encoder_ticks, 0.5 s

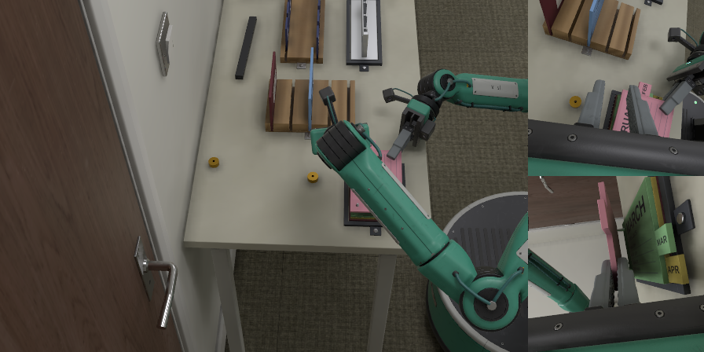R joints -12 -5 -21 120 -132 52 31, 455 71 63, 51 84 -18, -1 -20 -98, 5. L joints 44 36 -35 104 -90 82 -35, 575 110 176, 0 -74 -67, -99 -8 9, 26. Torso joints 602. Base. Camera 606 1165 1345, 8 -62 -78, -100 -6 -5
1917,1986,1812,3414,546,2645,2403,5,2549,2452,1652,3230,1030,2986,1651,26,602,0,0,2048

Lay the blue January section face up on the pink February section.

1912,1992,1812,3401,561,2630,2385,0,2619,2298,1580,3089,953,2948,1582,26,602,0,0,2048
